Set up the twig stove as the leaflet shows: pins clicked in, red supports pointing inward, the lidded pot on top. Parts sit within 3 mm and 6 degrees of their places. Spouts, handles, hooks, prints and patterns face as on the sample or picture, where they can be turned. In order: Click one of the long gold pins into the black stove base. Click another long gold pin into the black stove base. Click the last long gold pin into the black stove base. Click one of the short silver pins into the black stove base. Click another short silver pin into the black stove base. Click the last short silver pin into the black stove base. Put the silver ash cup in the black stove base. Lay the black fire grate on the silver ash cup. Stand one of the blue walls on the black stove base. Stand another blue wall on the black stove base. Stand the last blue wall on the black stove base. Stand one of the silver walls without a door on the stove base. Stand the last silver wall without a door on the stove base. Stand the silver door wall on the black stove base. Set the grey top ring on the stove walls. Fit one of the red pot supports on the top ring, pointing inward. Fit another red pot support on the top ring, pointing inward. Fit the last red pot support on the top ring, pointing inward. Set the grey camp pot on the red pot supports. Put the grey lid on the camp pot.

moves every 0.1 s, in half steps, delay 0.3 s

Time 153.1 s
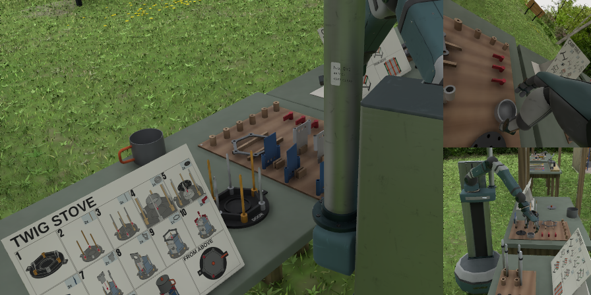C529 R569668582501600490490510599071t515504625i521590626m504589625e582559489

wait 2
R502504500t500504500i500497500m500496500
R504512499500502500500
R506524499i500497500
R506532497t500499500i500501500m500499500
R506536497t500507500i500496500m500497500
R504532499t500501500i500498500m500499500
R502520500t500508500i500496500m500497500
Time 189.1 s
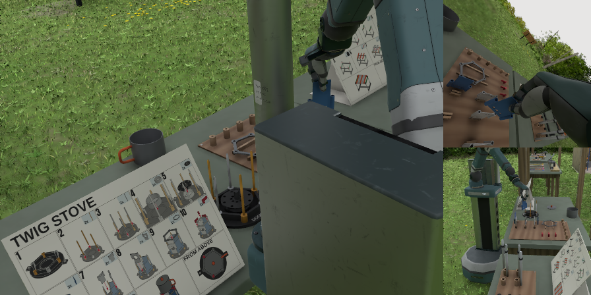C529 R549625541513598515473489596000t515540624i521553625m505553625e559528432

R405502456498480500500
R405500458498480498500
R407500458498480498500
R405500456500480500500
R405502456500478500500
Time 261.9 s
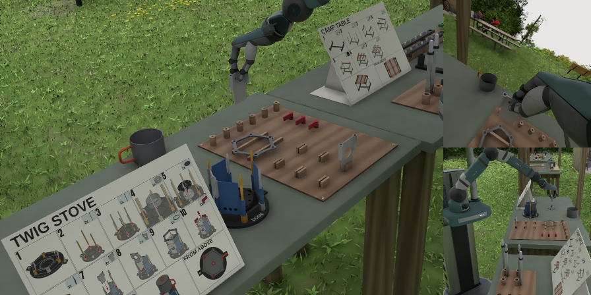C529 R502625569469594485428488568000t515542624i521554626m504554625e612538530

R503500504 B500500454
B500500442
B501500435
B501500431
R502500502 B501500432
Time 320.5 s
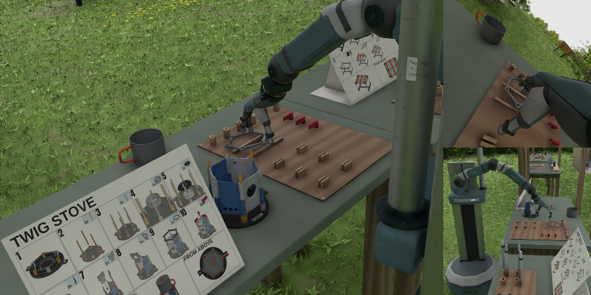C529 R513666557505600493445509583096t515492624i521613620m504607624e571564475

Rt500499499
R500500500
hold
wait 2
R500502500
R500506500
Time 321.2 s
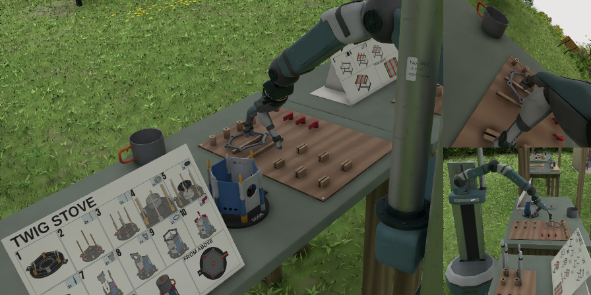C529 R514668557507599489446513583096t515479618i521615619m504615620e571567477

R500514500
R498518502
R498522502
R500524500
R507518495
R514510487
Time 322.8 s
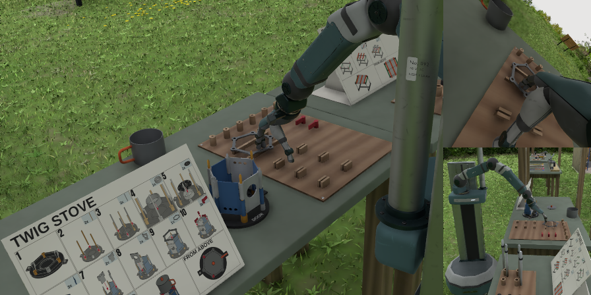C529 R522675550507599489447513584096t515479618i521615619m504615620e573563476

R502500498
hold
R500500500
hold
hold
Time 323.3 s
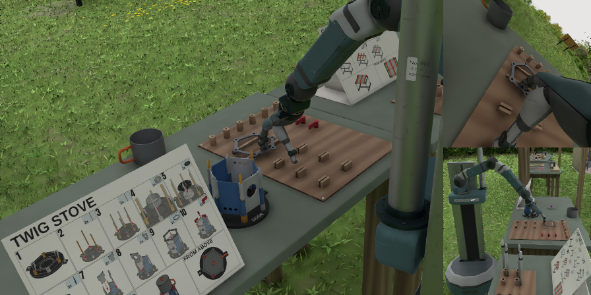C529 R523675548507599489448513584096t515479618i521615619m504615620e573561475

R500496500
R498490502
R494484511
R486480521502500502500
R475486539507500505500
R463492556511500506500
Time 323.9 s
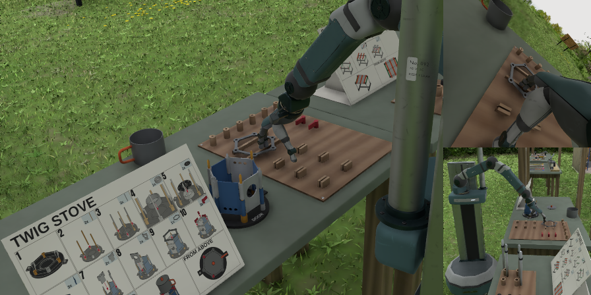C529 R523673550507599489447513584096t515479618i521615619m504615620e574561475

R457498565512500508500
R455502567514500508500
R463502556511500506500
R473500540509500504500
R484500523507500503500
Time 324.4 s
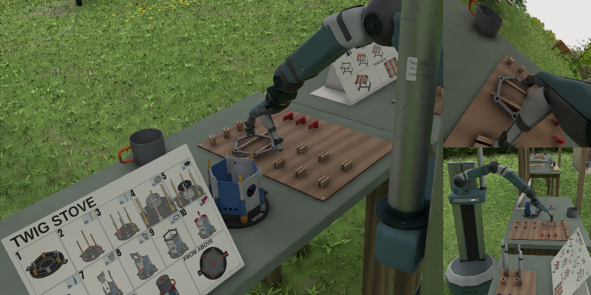C529 R514671563502600496447504585096t515479618i521615619m504615620e572569478

R492500514505500503500
hold
hold
hold
hold
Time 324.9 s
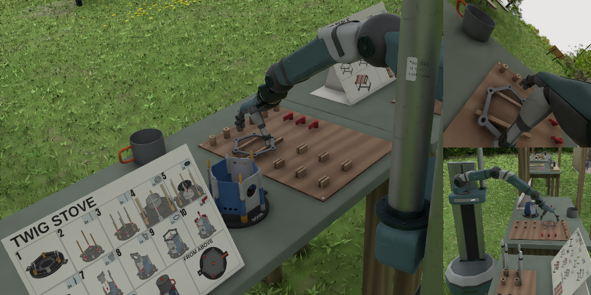C529 R508672571499600502447497585096t515479618i521615619m504615620e570580481

R500500500
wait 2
R500504500
R500510500
R500520500
R500528500
R500530500
R500524500
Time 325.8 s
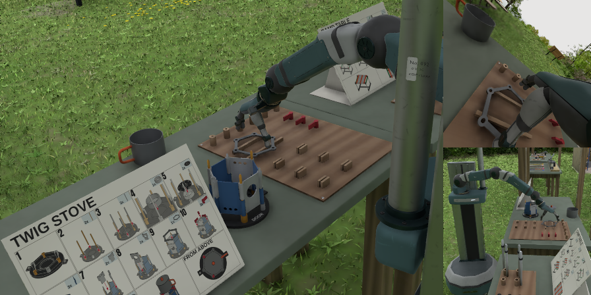C529 R508673571498600503447497585096t515479618i521615619m504615620e570581481

R500516498
R500508500
hold
hold
hold
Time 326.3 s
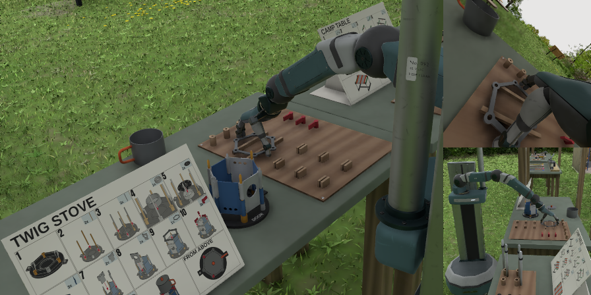C529 R508679571498600502447497585096t515479618i521615619m504615620e569586482

Rt500504502i500494503m500495503
hold
Ri500495503m500495503
Ri500496503m500495503
Rt500496498i500501499m500495502
Ri500501499m500495501
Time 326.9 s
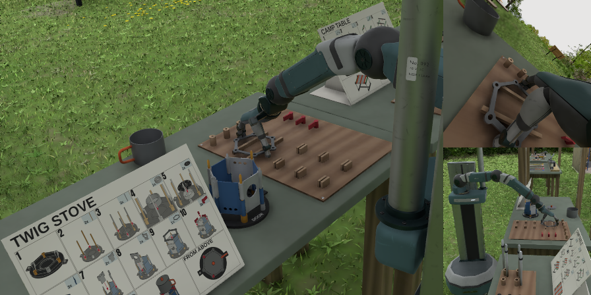C529 R508680571498600502447497585096t516482619i521611621m504611623e569586482

Rm500495501
Rm500494500
Rm500494500
Rm500495500
Rt500503502i500498501m500500501
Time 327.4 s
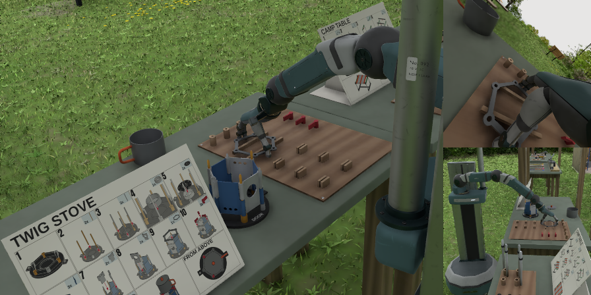C529 R508680571498600503447497585096t516478618i521611621m504605625e569586482

Rt499507503i500496502m500499501
Rt500511504i500493503m500497501
R500502500t500508502m500496500
Rt500508502i500492502m500493500
Rt499506502m500492501
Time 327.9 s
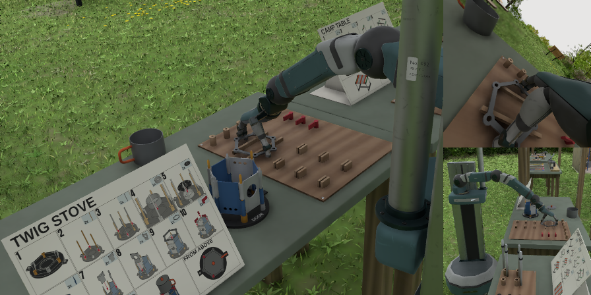C529 R508680571498600503447497585096t515481619i521610622m504603625e569586482

Ri500492503
Rm500492501
hold
R500500500
R500494500
R500480500
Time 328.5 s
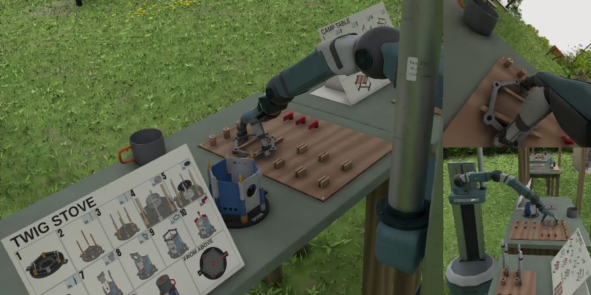C529 R508679571498600502447497585096t516483620i521610622m504602625e569586482

R502460500
R501440494
R501426482500498500500t498505501
R501422461500496498500
R501428437498494498500
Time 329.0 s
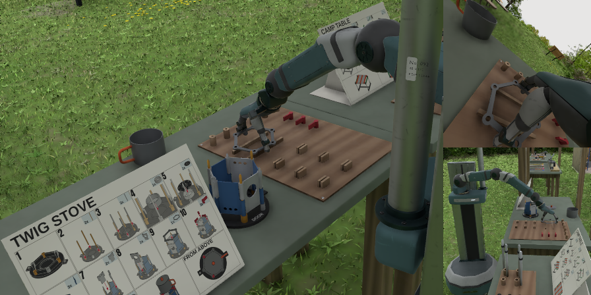C529 R508674571498600502447497585096t516483621i521609622m504602625e569583481

R501442418498492498500
R500456409498492498500
R499466405498490498500
R498472401498490498500
R500474398498490498500
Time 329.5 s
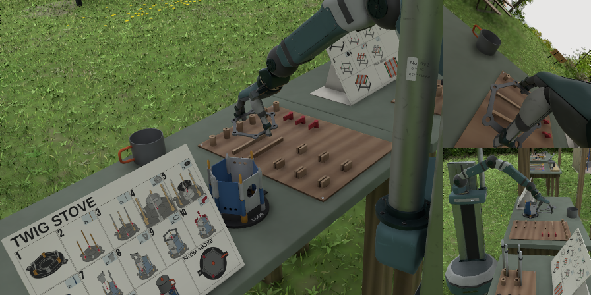C529 R508655556499600502442498582096t515483620i521609623m504601625e571560473

R500476398498488498500
R498478409498488498500
R496482421498490498500
R498488443498494498500
R498492466498496498500
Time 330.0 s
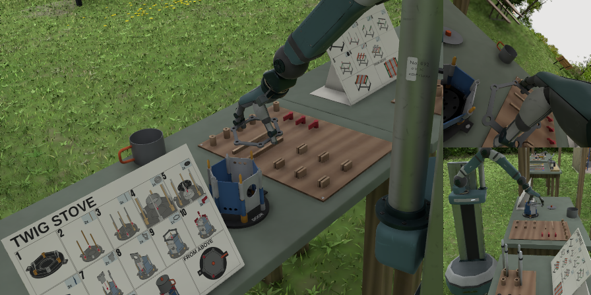C529 R509648530500600502435499576096t515483620i521609623m504601625e574541459

R499496484t500505501i499492502
hold
hold
R498500498
hold
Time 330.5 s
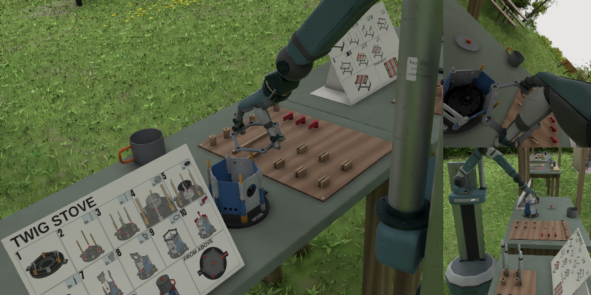C529 R509645519501600501431500573096t515482620i521608623m504601625e576535451

hold
R509498502500502500500
R520496509500506502500
R542492517498512502500
R562488525496520503500
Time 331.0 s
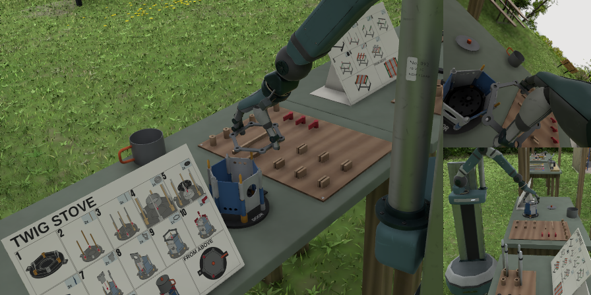C529 R508646519501600500431500573096t516482620i521608623m504601625e576535451

R581486534495526505500
R590484538495530505500
R586486535495528505500
R573488531496522503500
R549492522498514502500
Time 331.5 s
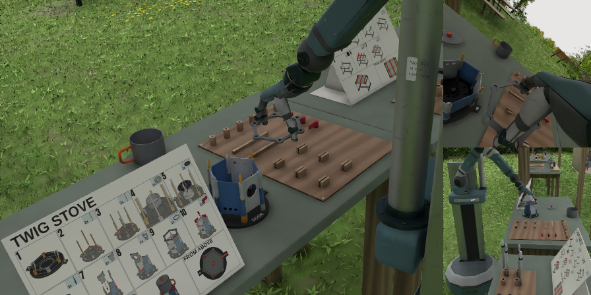C529 R523643525497600498445500583096t516482620i521608623m504601625e582532452

R527496513498508500500t498506501
R513498506
hold
hold
hold
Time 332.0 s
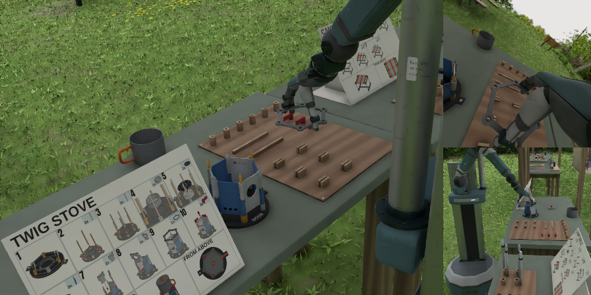C529 R537641531494600495458502591096t516482620i521608623m504601625e589529452

R500500500 B500500501
B502500508
B505500521
R500500500 B509500537
R498500498 B512501550
B514501561
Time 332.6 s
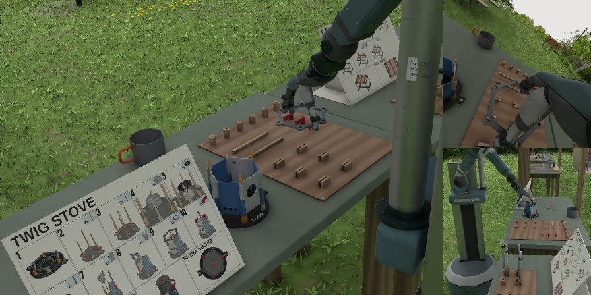C529 R535640530494600495457502590096t515483620i521608623m504601625e589529452

B516501568
R500500500 B517501572
R500500500 B518501574
B517501572
B516501566
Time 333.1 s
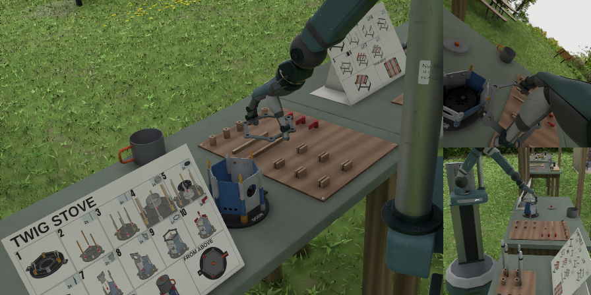C529 R513640519495600494439502579096t515483620i521608623m504601625e583529454

B513501557
R500498500500500502500 B511501545
R500498500 B507501531
R502500502 B504500515
R502500502
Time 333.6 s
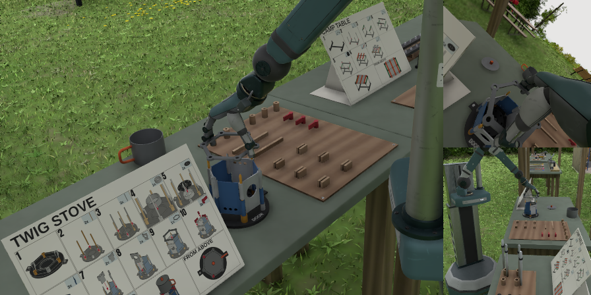C529 R491641500497600493421502562096t515483620i521608623m504601625e574529454

hold
hold
R500500500500500500500
hold
hold
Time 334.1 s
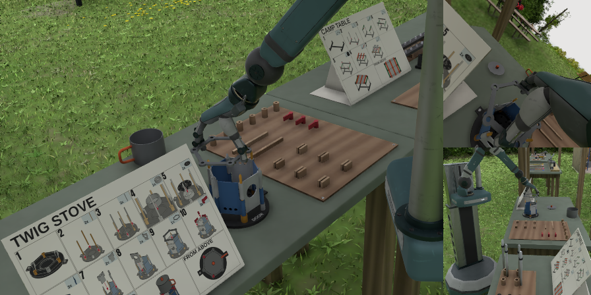C529 R487640497496600493419501559096t515483620i521608623m504601625e572529454

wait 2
R505504503500502500500
R510510510498504500500
R517518517498508502500
R524522520498510502500
R524524520498510502500
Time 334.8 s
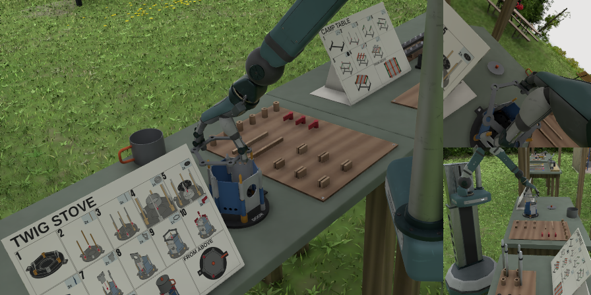C529 R488641497496600493419501559096t515483620i521608623m504601625e572529454

R519526517498510502500
R510526510
R505524505
R502518502
R500514500
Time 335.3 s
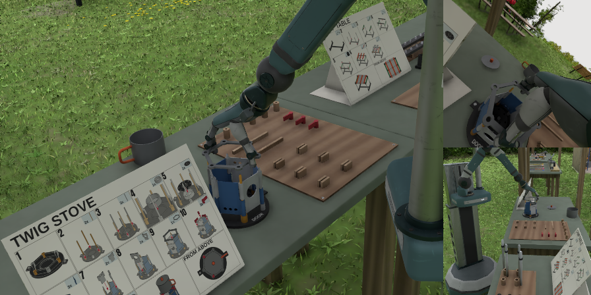C529 R493647502494599492425501566096t515483620i521608623m504601625e571531457

R500512500t500506502i499492503
hold
R500502500
hold
hold
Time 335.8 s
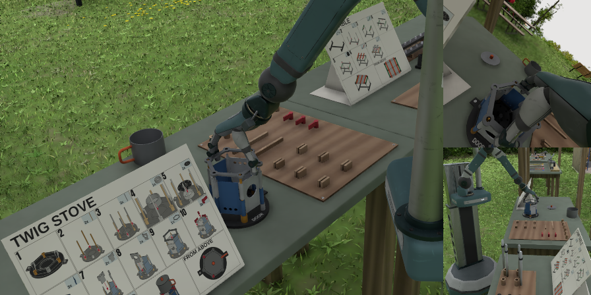C529 R493652503494599492425501566096t515483620i521608623m504601625e569533459

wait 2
Rt499505501i500493502m501495500
R500502500t499504501
R500506500m501496501
R502508500
R502510500t499505502
R500510500t499506501i499493502m500494500
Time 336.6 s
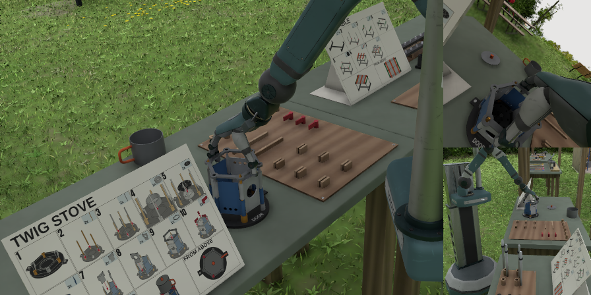C529 R493653503494599492425501566096t516482620i521608623m504600625e569533459

R500512500t499506502
R502510500
R502506500
hold
hold
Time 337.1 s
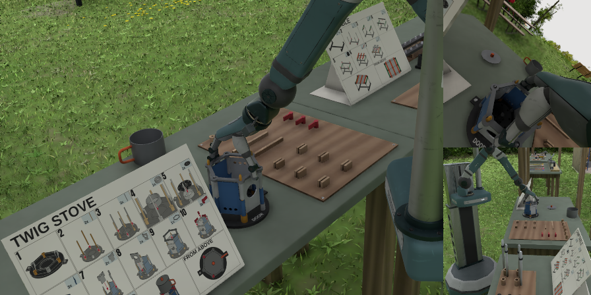C529 R493655503494599492425501566096t515482620i521608623m504601625e567535460

Rt499504501i500495502m500496501
Rt500501500i500498500m500499500
Rt500499499i500501499m500501500
Rt500497498i500503498m500503500
Rt499495497i500505497m500505500
Rt502494497i500507496m500515494
